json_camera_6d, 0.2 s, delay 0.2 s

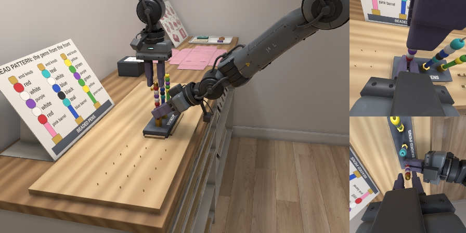R -57 -104 973, 3 91 42, 96 8 -26, 24. L -53 -13 1015, -77 37 51, 36 -41 84, 10. Base. Camera 502, -4 -91 -42
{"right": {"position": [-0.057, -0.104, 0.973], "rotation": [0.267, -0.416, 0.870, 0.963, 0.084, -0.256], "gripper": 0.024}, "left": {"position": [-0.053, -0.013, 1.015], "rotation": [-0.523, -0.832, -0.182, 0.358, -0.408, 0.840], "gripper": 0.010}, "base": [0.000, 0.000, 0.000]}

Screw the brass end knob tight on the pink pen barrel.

{"right": {"position": [-0.057, -0.103, 0.973], "rotation": [-0.554, -0.334, 0.763, 0.832, -0.260, 0.490], "gripper": 0.024}, "left": {"position": [-0.053, -0.013, 1.015], "rotation": [-0.525, -0.832, -0.181, 0.358, -0.408, 0.840], "gripper": 0.000}, "base": [0.000, 0.000, 0.000]}
